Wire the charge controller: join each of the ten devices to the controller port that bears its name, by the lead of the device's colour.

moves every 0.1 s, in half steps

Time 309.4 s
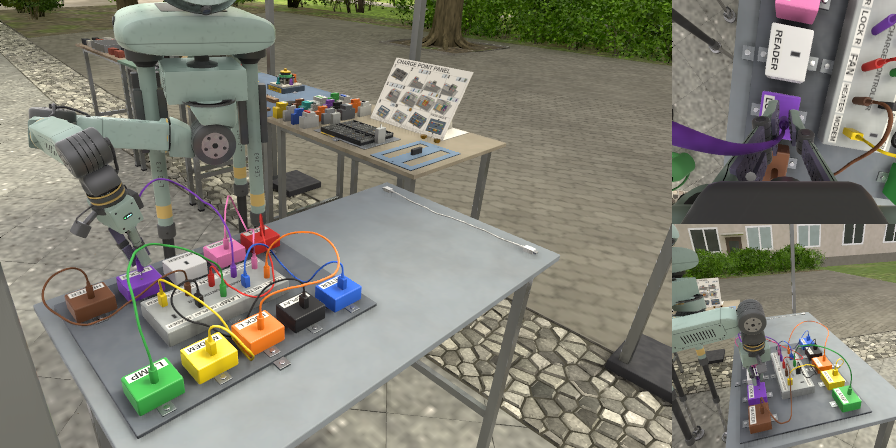C527 R404631465517596521578500438011e341585524

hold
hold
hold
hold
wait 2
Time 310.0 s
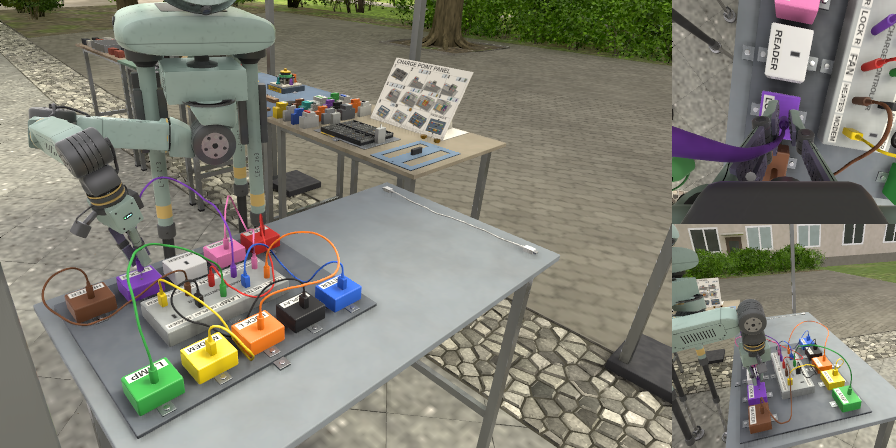C527 R404631464517596521578500438011e341585524

R498504499
R498506499499500502500
R498508499
R500510500499500502500
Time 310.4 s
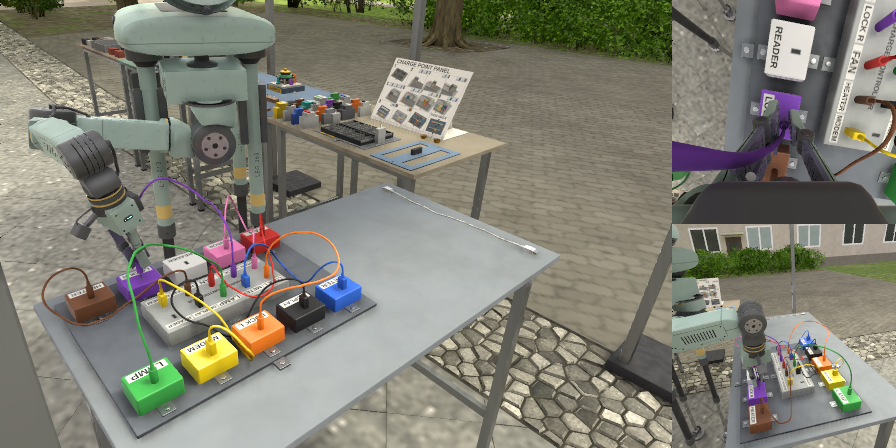C527 R404632464516596521578500438011e341585524

R500510500
R500510500
R500510500
R500512500
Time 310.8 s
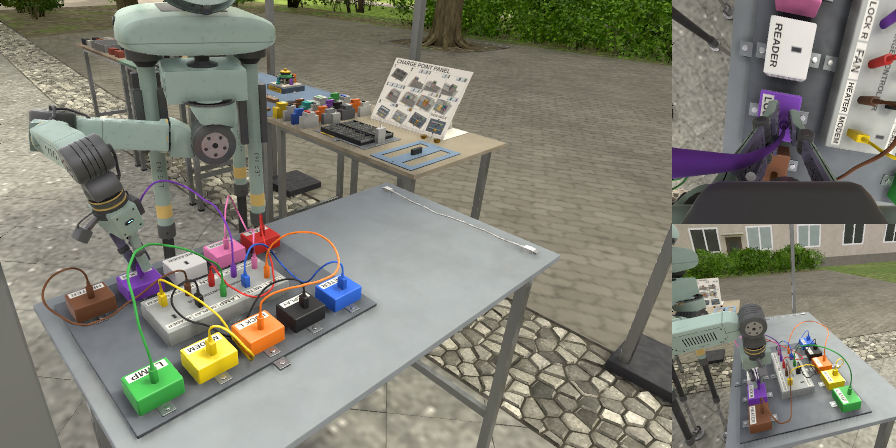C527 R404634464516597520578500438011e341586524

R500514500
R500516500
R500516500
R500518500
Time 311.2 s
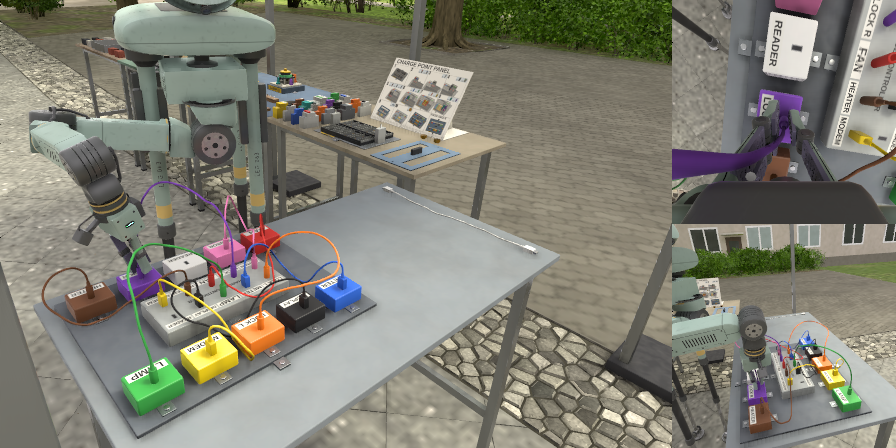C527 R404635464516597520579500438011e341586524

R500520500
R500520500
R500518500
R500520500
R500522500
R501502498
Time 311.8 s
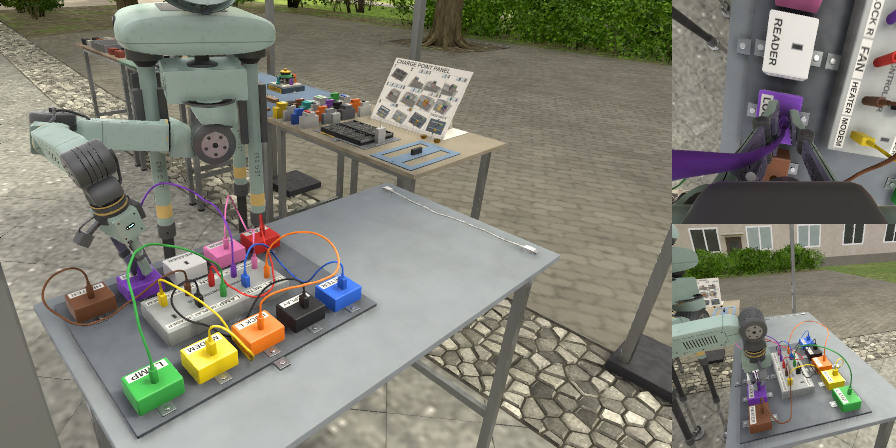C527 R404636464516597520579500438011e341587524

R500502500
hold
hold
hold
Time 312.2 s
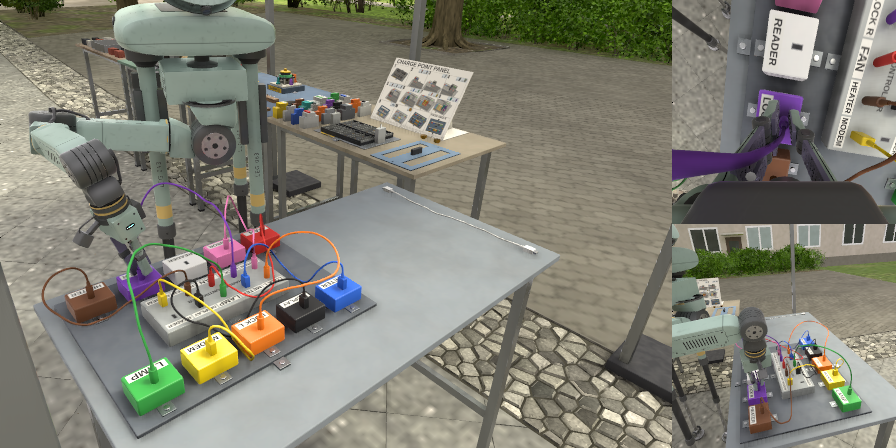C527 R404636464516597520578500438011e341587524

hold
R500498500
R500496500
hold
hold
R500500500
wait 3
R500500500500500500510
hold
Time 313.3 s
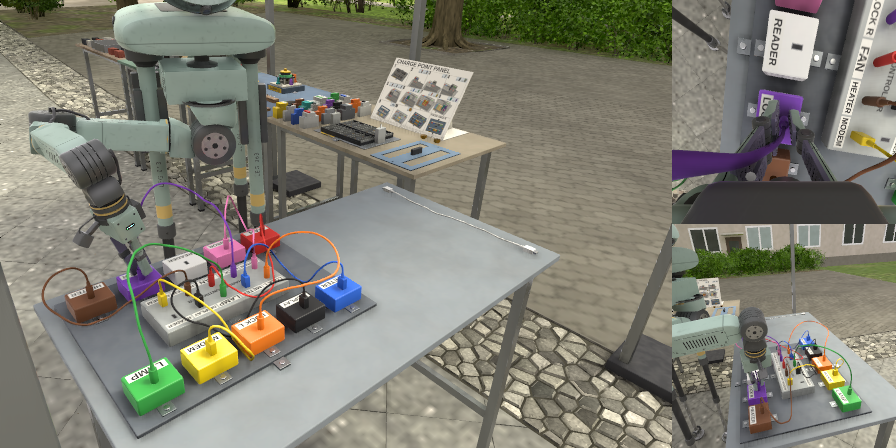C527 R404636464516597520578500438013e341587524

hold
hold
R498494499
R498478496
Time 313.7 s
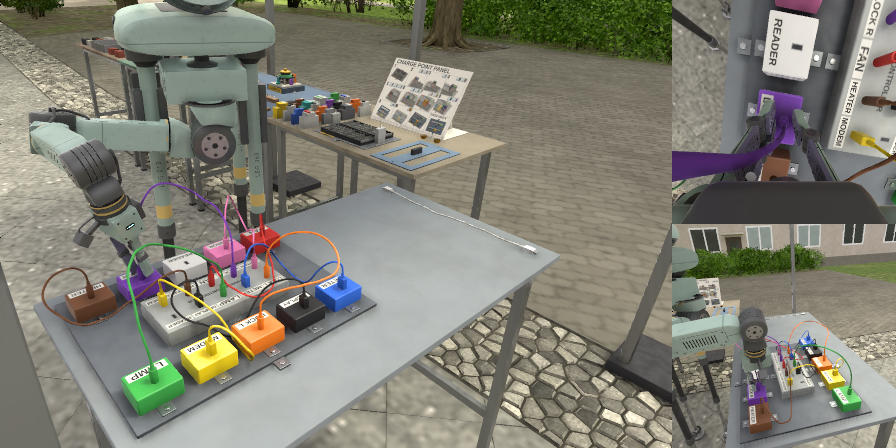C527 R404635464516597521578500438022e341586524

R491456488
R481436477e514442499
R472424465499500502500e520430498
R463418453495500504500
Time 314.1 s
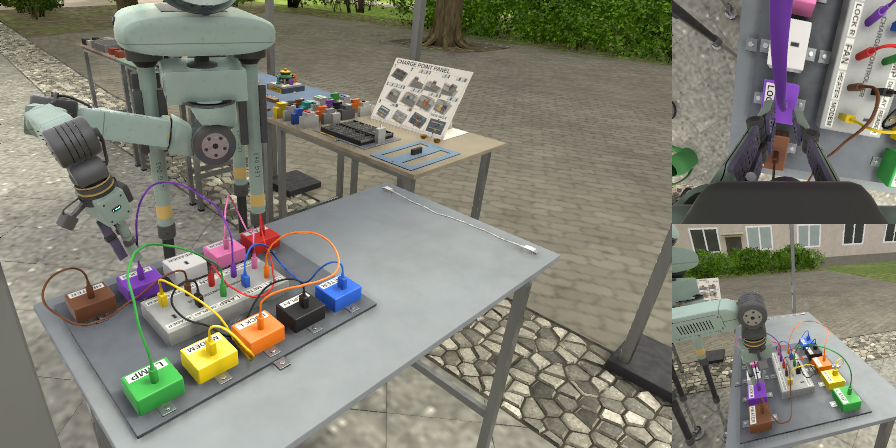C527 R400623459516597520578500438022e344576523

R468418456485498510500
R484410477466498527500e512440523
R506404506451492536507e504444541
R535416536450476534500e495470541
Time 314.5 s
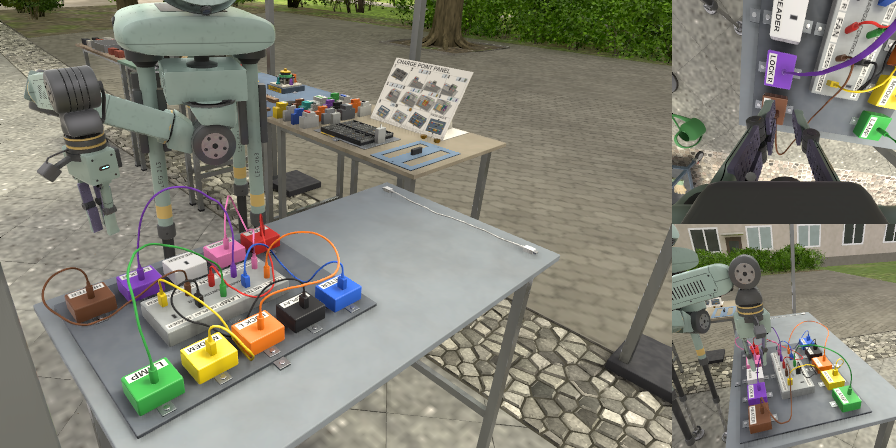C527 R397604455499600499580500440023e346565527

R556438558461458524500e491492532
R571470573482446511500e492494526
R582492582496440502500e494502510
R584502583503438499500e498512492
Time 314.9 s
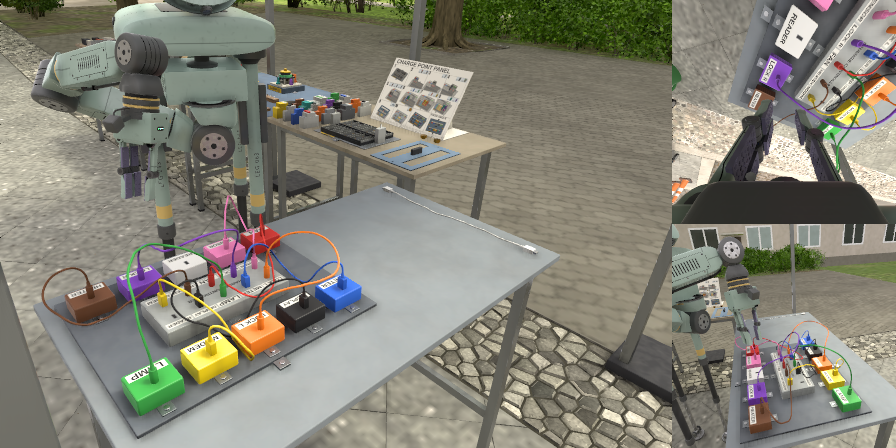C527 R411595469493597478596500473029e345563532

R585504581505436499500
R585502581508436498500
R583502580508436498500
R583502580507438500500
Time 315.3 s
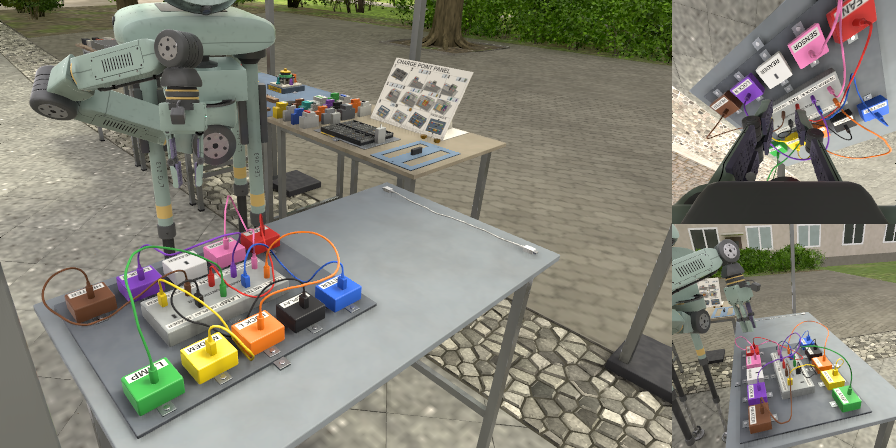C527 R429595486503598480598501520029e346566526

R585502581506436501500
R586502580506436501500
R584502579506436501500
R587500578506438501500e570494416
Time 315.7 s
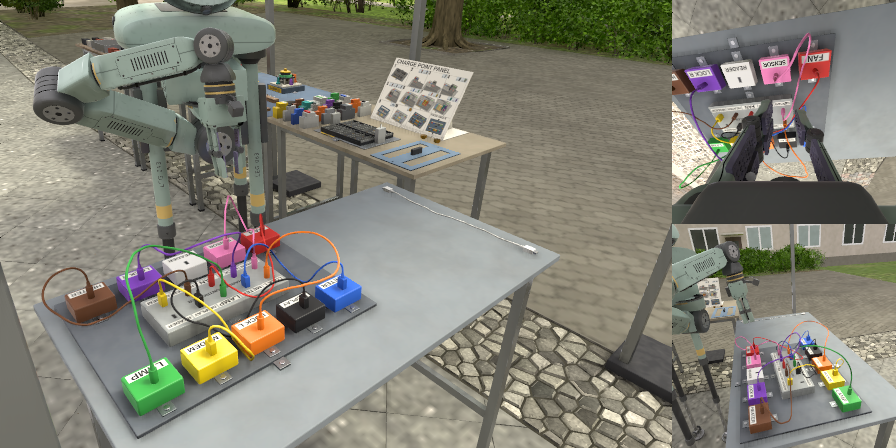C527 R447595503509599486579502562029e355563513

R588500579506436501500e588494408
R587502581505436503500e598484418
R584502579505436503500
R585500581503436502500
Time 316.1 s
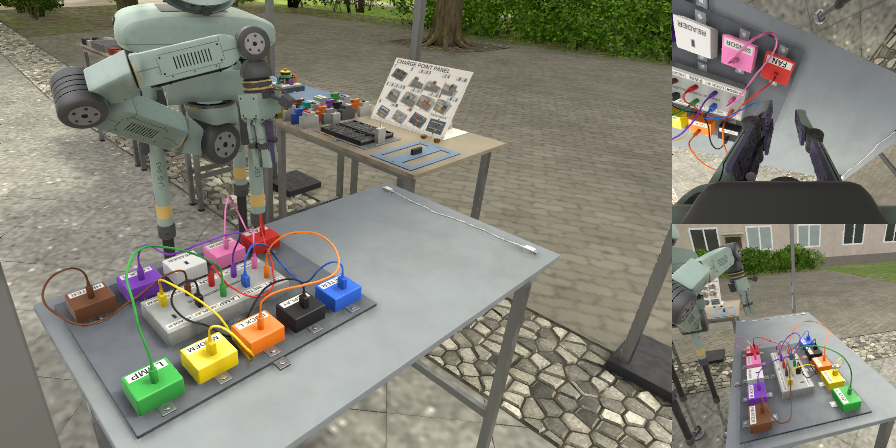C527 R465595520512599493542501591029e376559496

R585500581504436500500e633492434
R584500586504434500500e651504435
R581502584502436501500e665516443
R577500582500438500500e658512467
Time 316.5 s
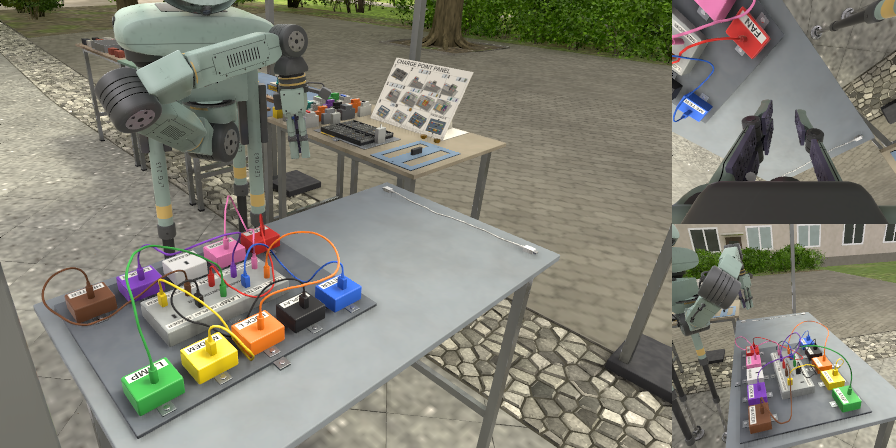C527 R483595538512599500496501600029e407558484

R578500585503438499500e647502490
R578500585503438499500e636494509
R580500586501438498500e634496520
R582500587501436498500e654524525
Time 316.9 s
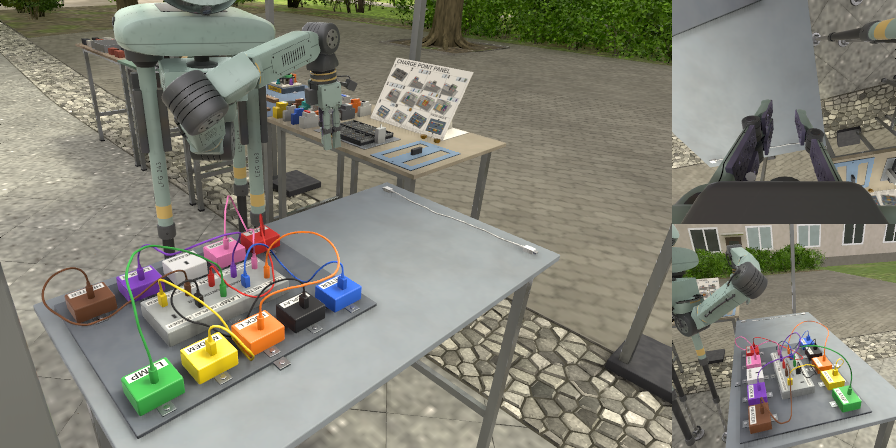C527 R500595556510599505451500587029e438557485

R582502589501434498500e655532536
R584502590503434499500e638524552
R581502588501438498500e618514564
R581500588501438498500
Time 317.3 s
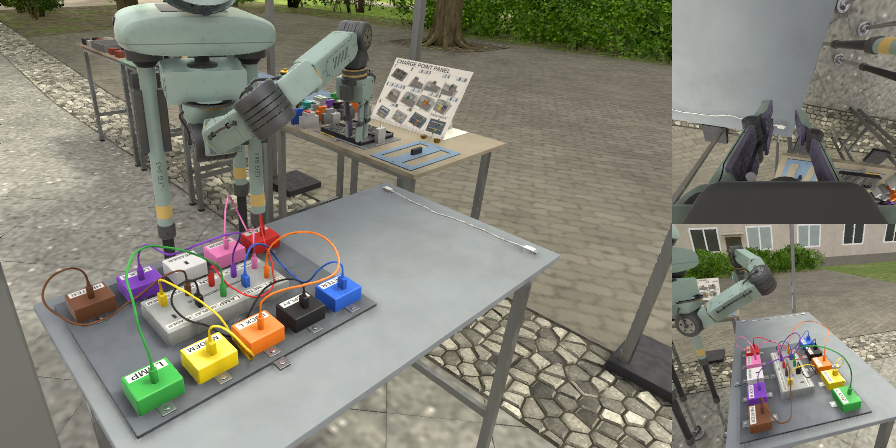C527 R517595575506599510416500555029e469562496

R582500589501436498500
R585500589501436498500
R583504588501436498500
R581514588501434498500e575514599
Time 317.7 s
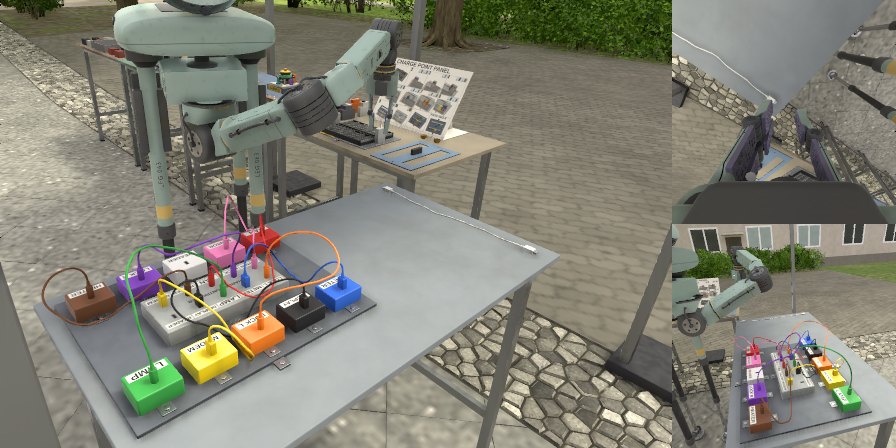C527 R535595595500599512400499509029e490565515

R576534581499434497500e561518593
R556568558495438497500
R533600531493444496500
R516616512492452493500
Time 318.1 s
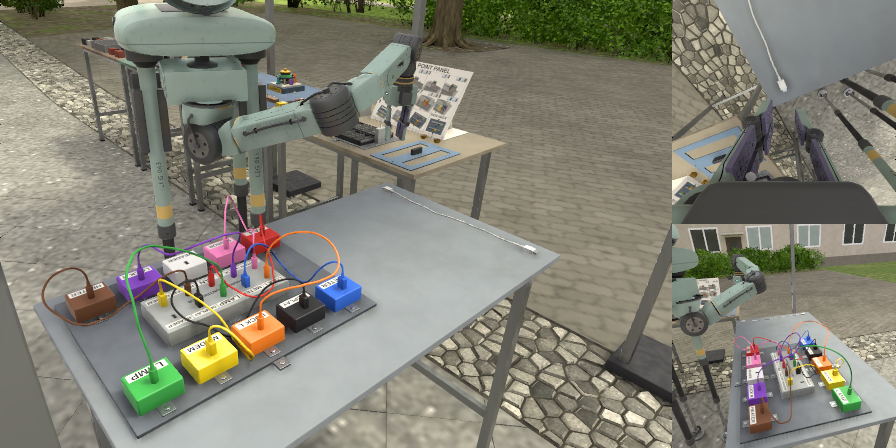C527 R547608608496600508407499464029e501572531

R507622504492456493500
R503612499492460493500
R503600499494466494500
R502570501498476496500
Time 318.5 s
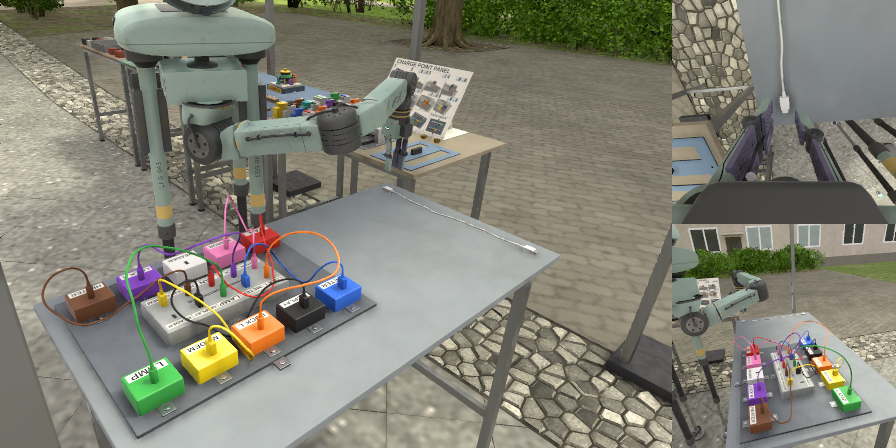C527 R548633609499600501422500437029e504583530

R500542500498486499500
R500518500498494499500
R500506500
hold
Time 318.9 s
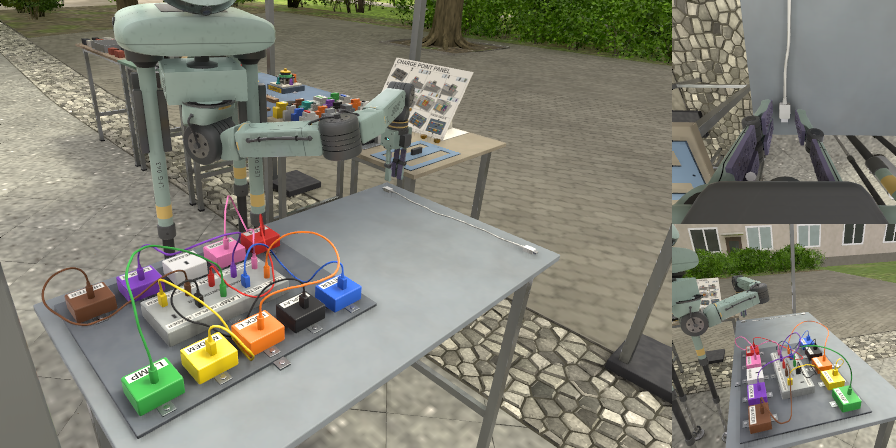C527 R548639609500600500426500432029e505586530

R500500500500500500500
R500500500
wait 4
R500498500
hold
hold
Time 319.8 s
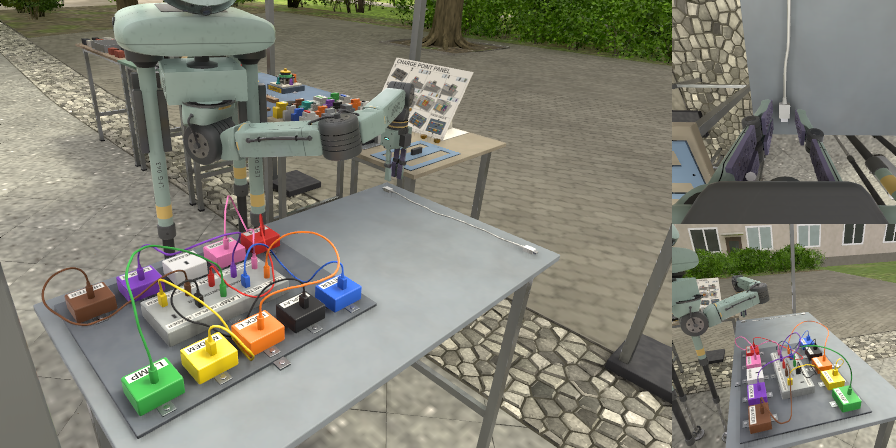C527 R548638609500600500426500432029e505585530

hold
R501512498
R501526498
R499540497
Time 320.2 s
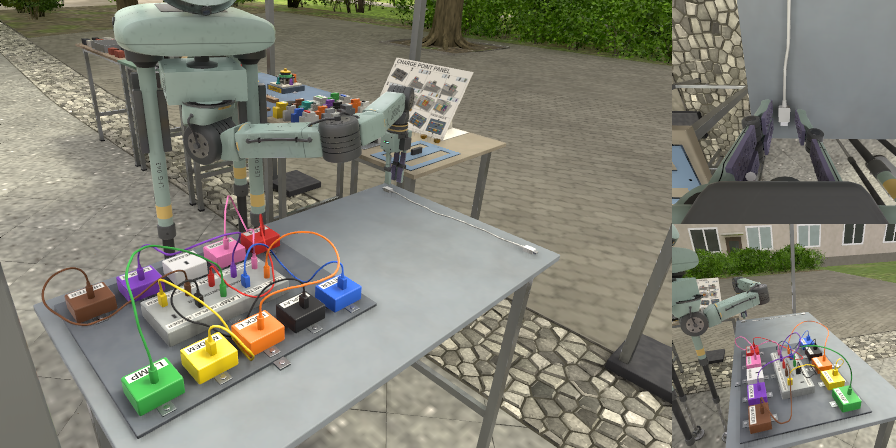C527 R548642609500600500426500432029e505587530

R499546497
R501538498
R500526500
R500514500
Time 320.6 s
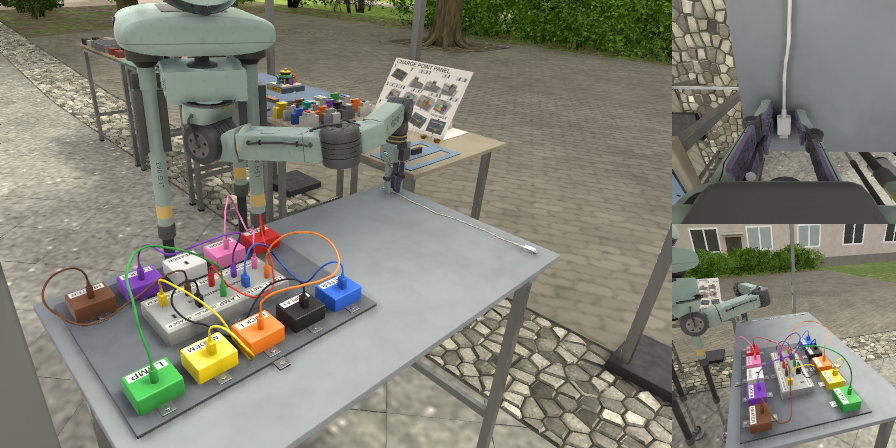C527 R548649608500600500426500432029e505591529

R500506500500500500486
R500502500
hold
hold
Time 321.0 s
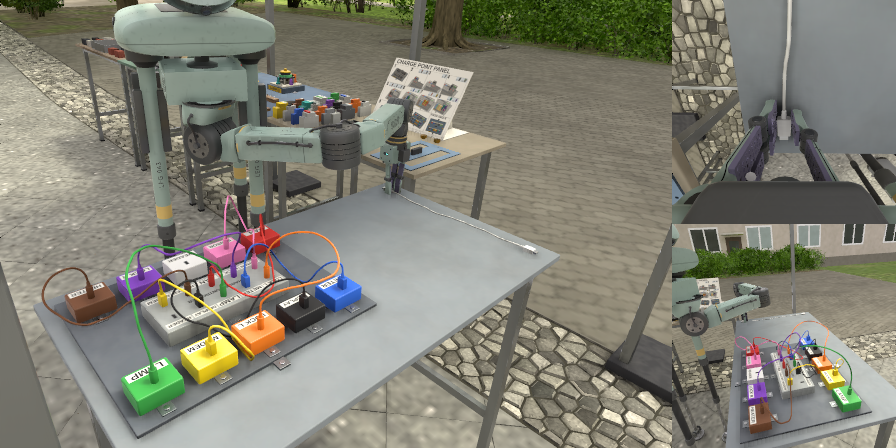C527 R548650608500600500426500432018e505591529

hold
hold
R500500500500500500496
hold
hold
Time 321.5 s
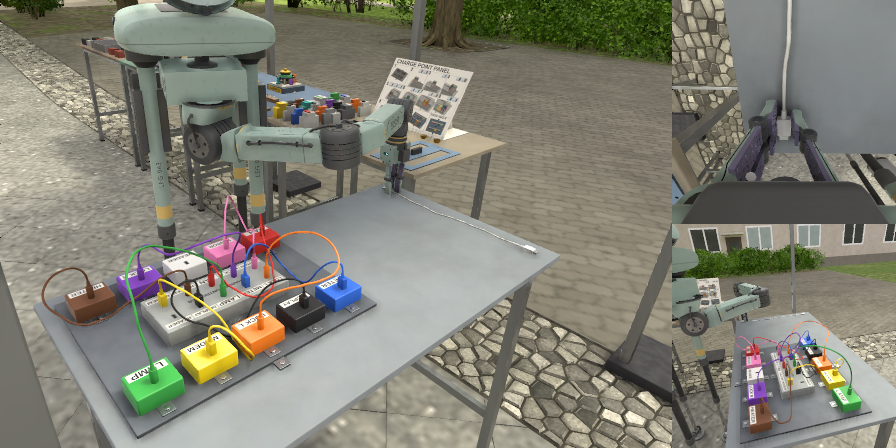C527 R548650608500600500426500432017e505591529

hold
hold
R500484500
R500462500
R500430500
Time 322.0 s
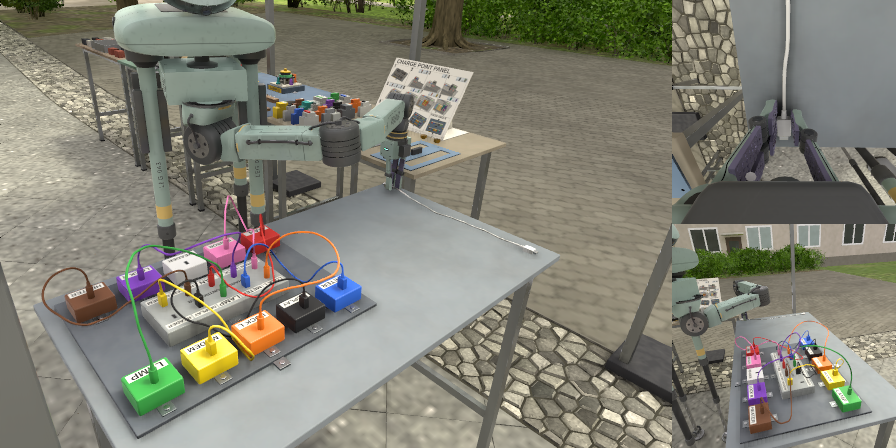C527 R548644608500600500426500432017e505589529

R500402500
R500384500
R498380499
R495376493
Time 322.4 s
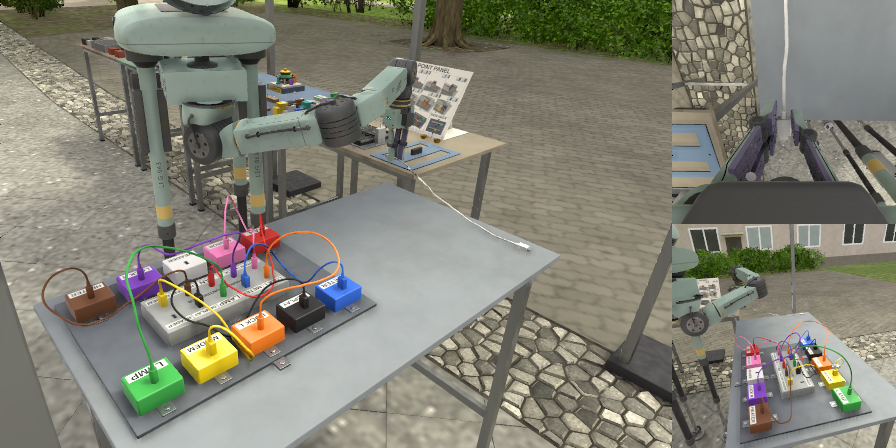C527 R548619608500600500426500432017e503577531

R485388482
R461418452
R438454423e459484423
R426484404500502500500e449504401
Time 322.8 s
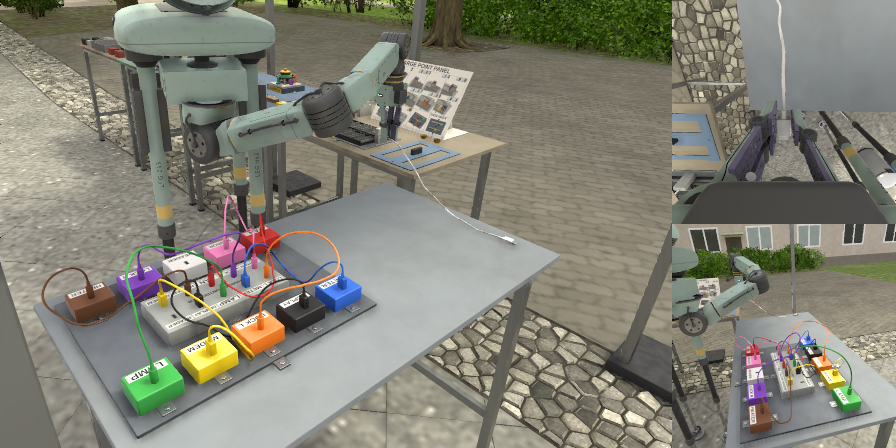C527 R538604596501600500426501432017e497569523

R423502402
R421508401e420494398
R420508403e409486406
R418508402e407500409
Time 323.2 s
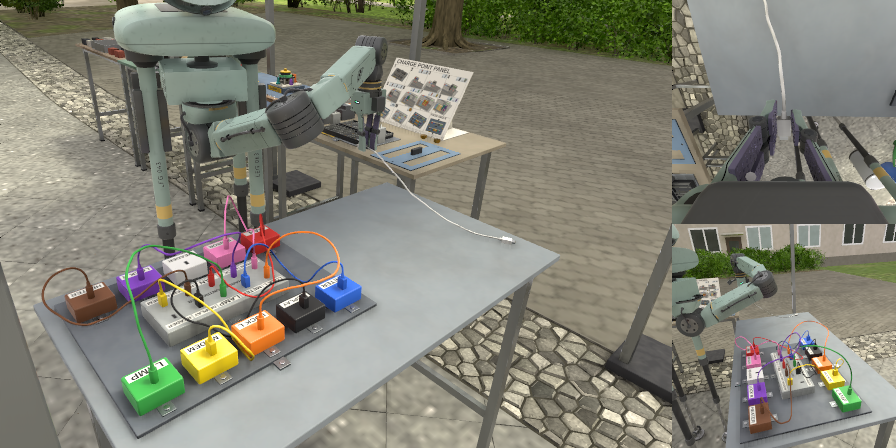C527 R521605575501600500426501433017e480568502

R421508401e405512417
R423508402e388498426
R422506404e381504434
R420504403499500502500e367500442
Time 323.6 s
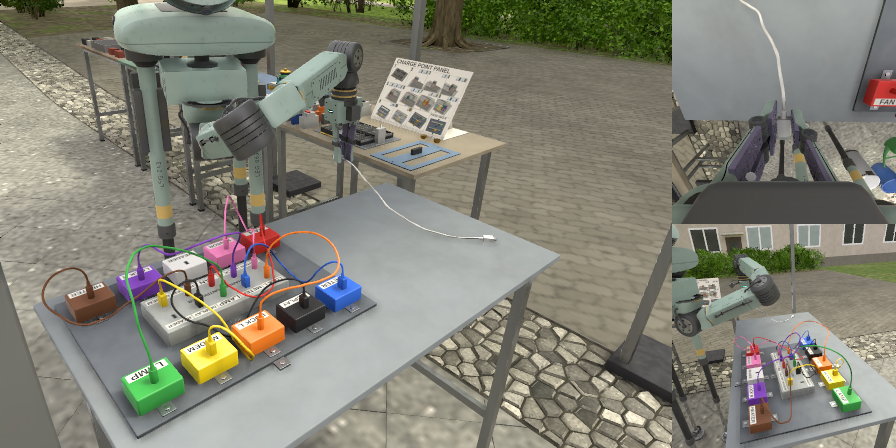C527 R504606554501600500426501433017e457570485

R420506403e363504453
R420504403497500501500e352500465
R418502402e346506478
R420500403497500501500e343502495
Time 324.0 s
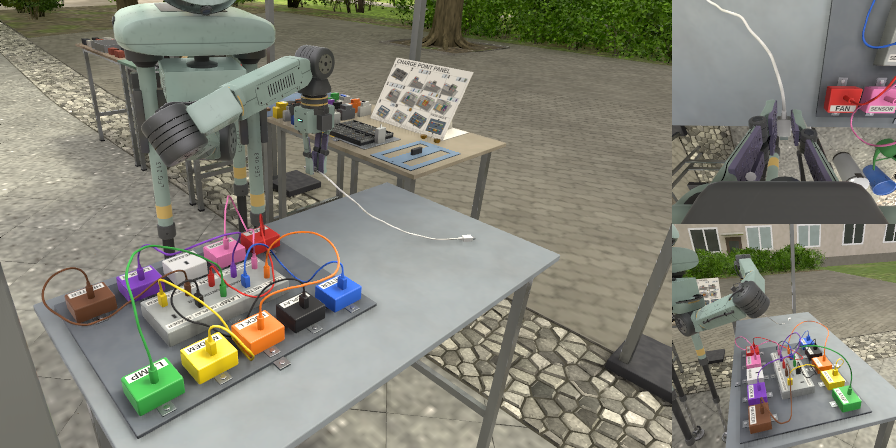C527 R487606533501600499426501433017e425571477

R422500404497500498500e337494514
R420498403e335490534
R418496402497500498500e342492549
R422494404495500497500e359496559
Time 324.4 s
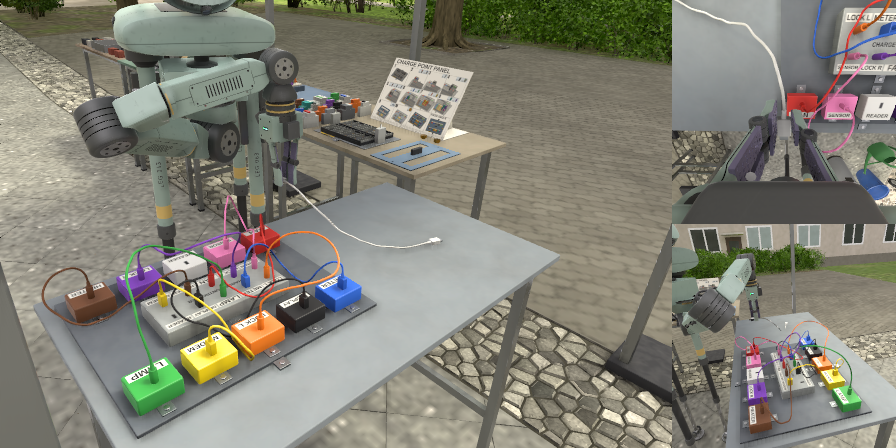C527 R470605513504600497426501433017e391570483

R423494402495502497500e373502563
R420496403495502497500e388504569
R418496402494500499500e403508568
R420494403494500499500e419502568
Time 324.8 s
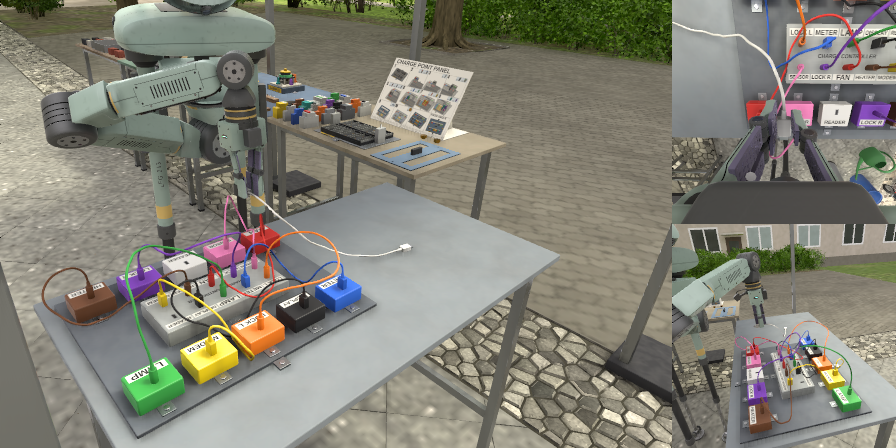C527 R453604492506600494426501433017e366572497

R423498402495500497500e436516555
R425516406492500493500e438526554
R432540417487500490500e439534557
R452574447480502486500e437562556
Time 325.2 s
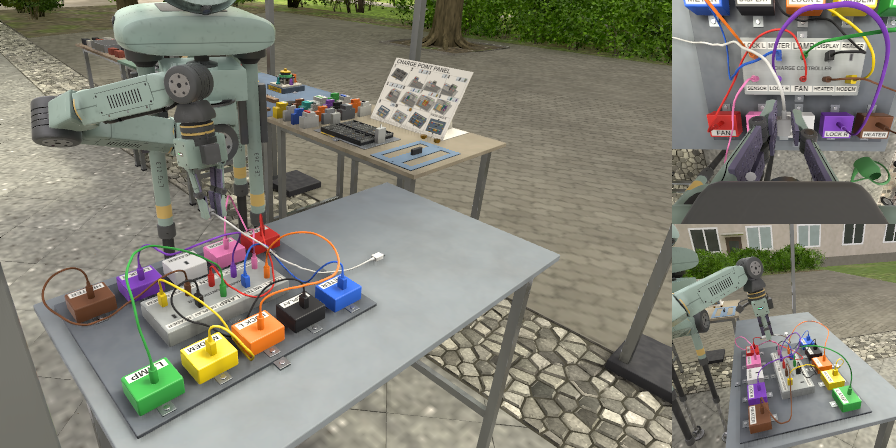C527 R438610474512599488426501433017e352576509

R476604477478502483500e440596551
R492618493477500480500e447610555
R497616501477500480500
R498592508481500485500
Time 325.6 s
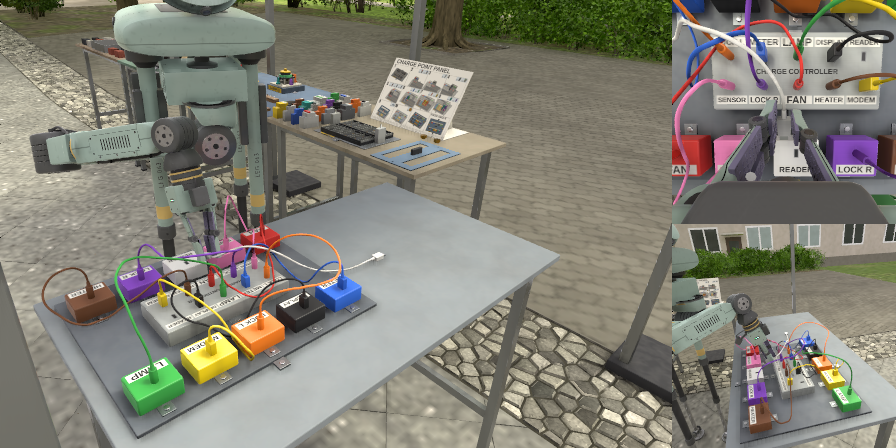C527 R436634472525593472426500433017e341598521

R496562511490500490500
R493530512
R491504511502500501500
R491490511508500507500
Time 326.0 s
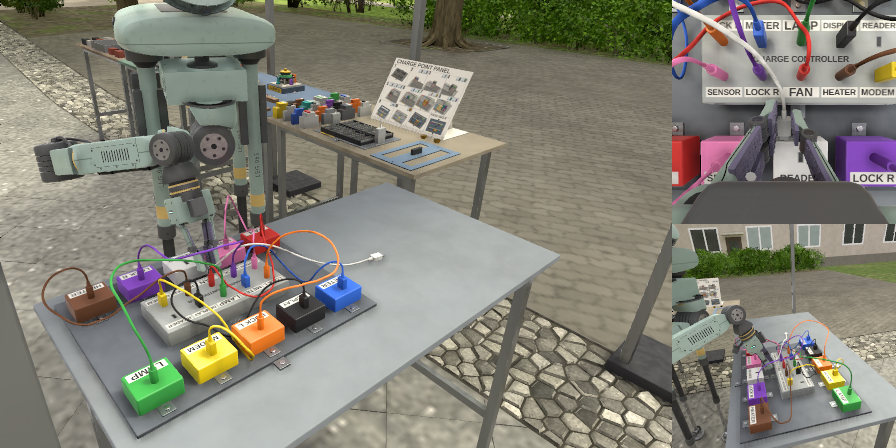C527 R435639475527591470426500433017e338606529

R492486509510500510500
R488486514514500512500
R486486517515500513500
R486490517514500512500
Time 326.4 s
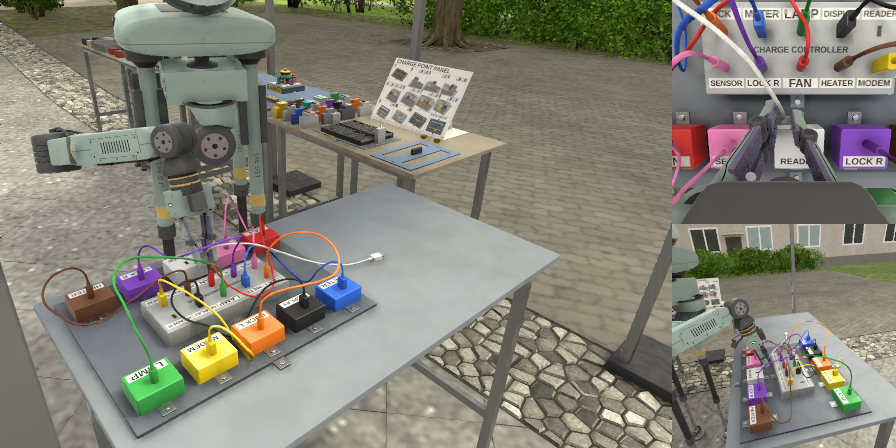C527 R433636477520595478425500433018e339599525

R487492515512500511490
R491478508508504507500
R495464501503512502500
R494466499502538501500
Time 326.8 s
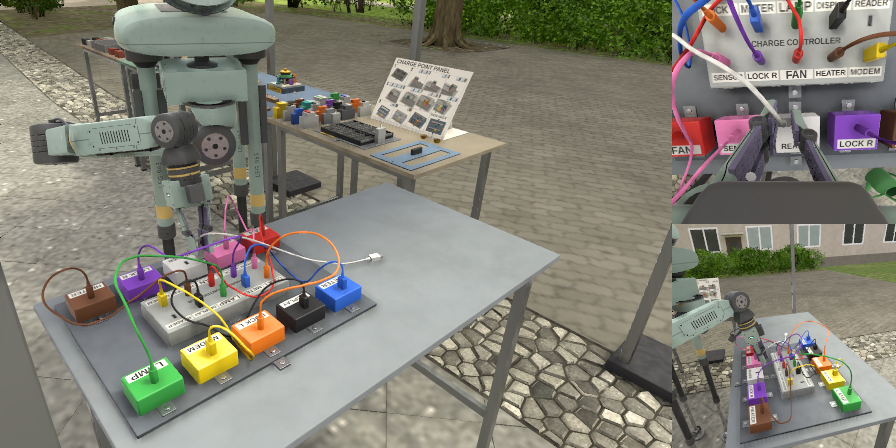C527 R431630478515597481421500439017e340594523

R488478497500564500500
R484490500498576499500
R481498501498578499500
R481500501498576499500
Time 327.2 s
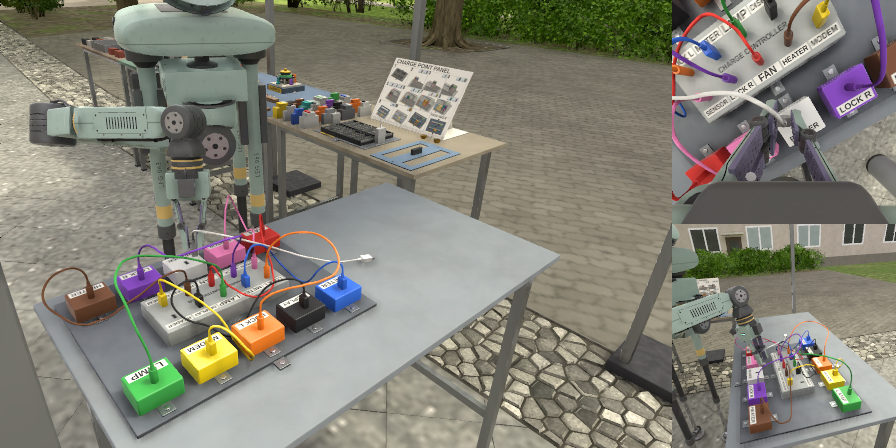C527 R427629478502597475400500490017e341583525

R481500501498578499500
R483500502497580501500
R483500502499578502500
R482500503500578500500
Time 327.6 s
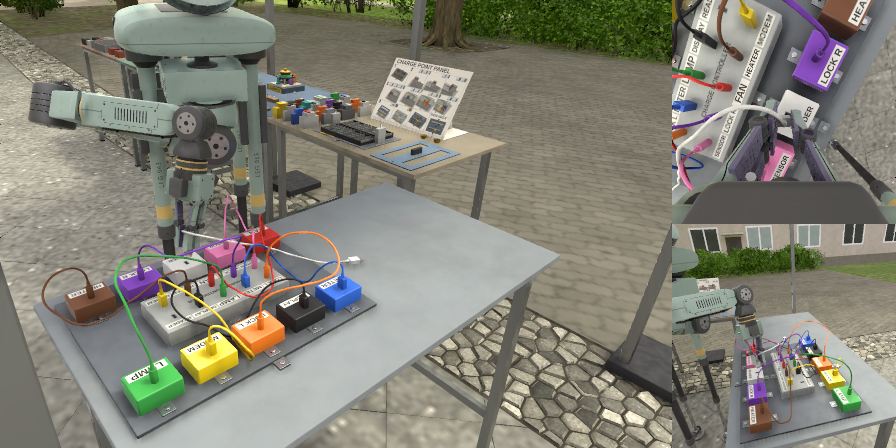C527 R423629478487596477412500547017e345572523

R484500504498574499500
R489508503497550501500
R495514501499526502500
R497514501500512500500
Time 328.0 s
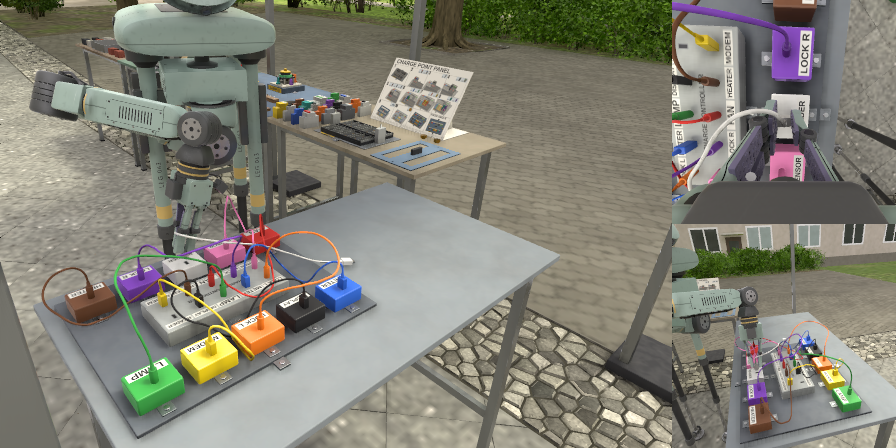C527 R421631479480596481431500573017e349565522

R500508500501506498500
R500504500
R500502500500502500500
hold
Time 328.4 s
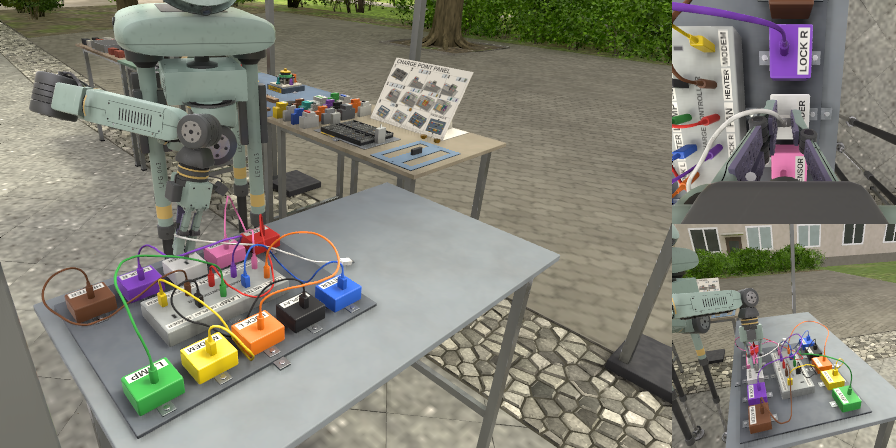C527 R421631479480596482433500574017e349566521

hold
hold
R502502501499500502500e501506491
R503504502496500502500e502514485
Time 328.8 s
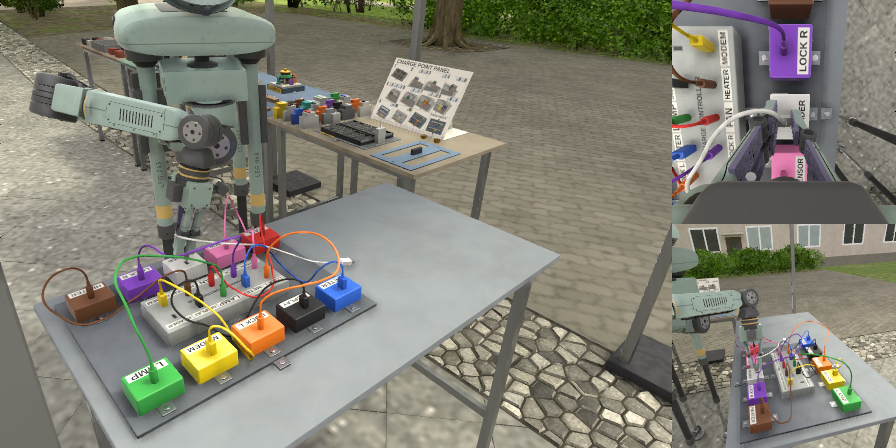C527 R421632479479596481433500574017e349566521

R503508502495500504500e501520482
R501508503e502520485
R502510501e502514489
R500510500e500508496
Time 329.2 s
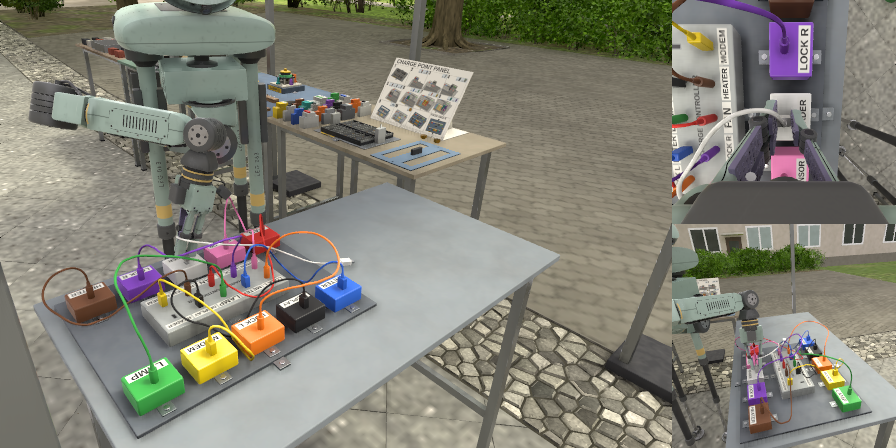C527 R422633480477595479433500574017e349570518

R500512500
R500514500
R500516500
R500520500
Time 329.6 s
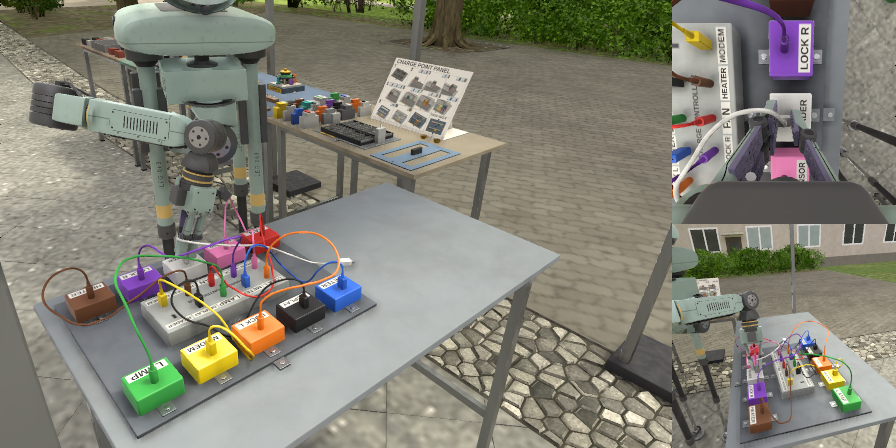C527 R422634480477595479433500574017e349570517

R500522500
R500522500
R500520500
R500522500
R500526500
R501502498500500500500
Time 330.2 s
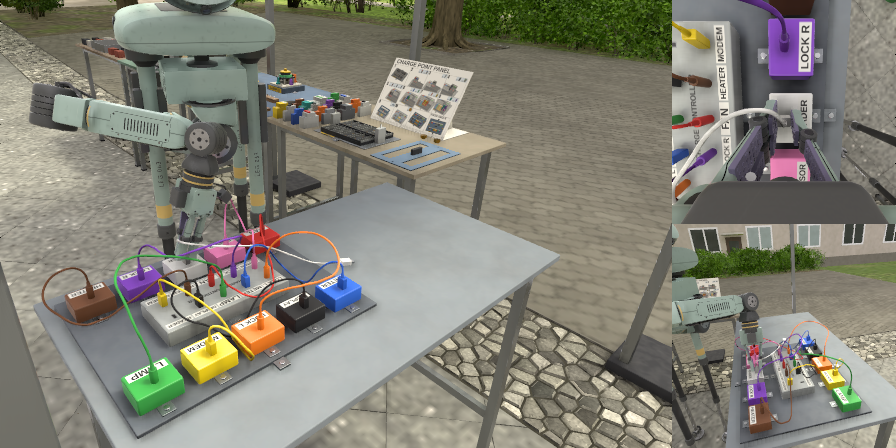C527 R422635480477595478433501574017e349571517

hold
hold
hold
hold
hold
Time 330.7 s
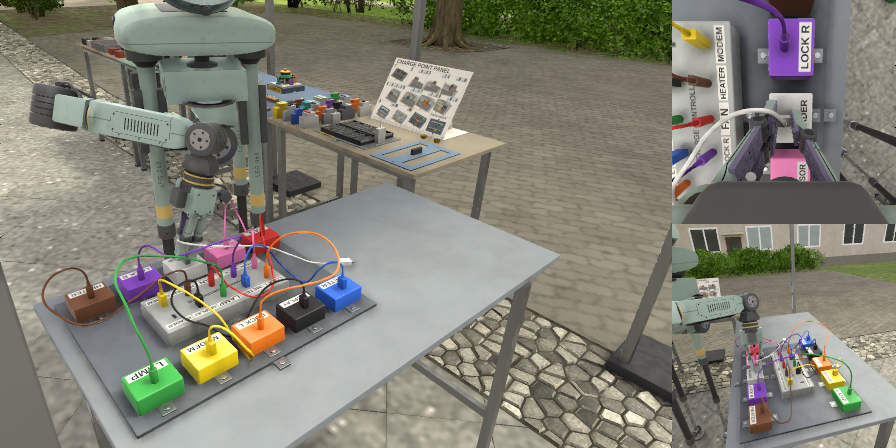C527 R422635480477595479433500575017e349570517

R502498501501498498500
hold
hold
R502498501500500500510
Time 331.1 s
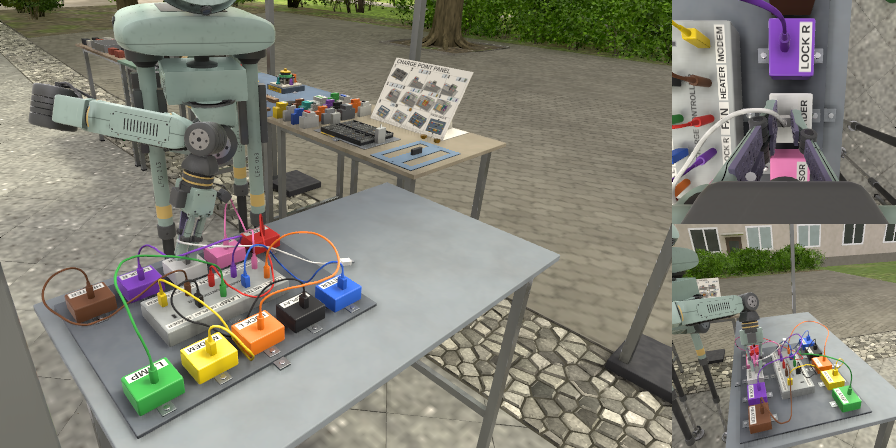C527 R422635480477595479433500574017e349571517

hold
hold
hold
R500498500
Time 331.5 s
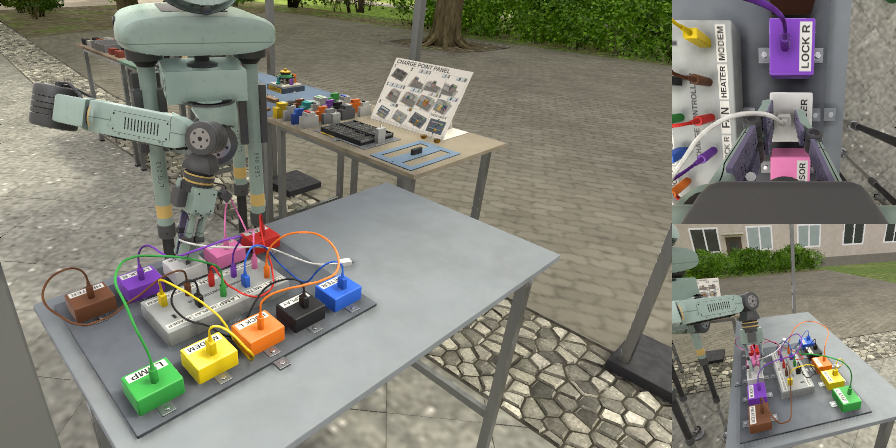C527 R422635480477595479433500574027e349570517

R502484504
R508468507
R519446515
R529430526
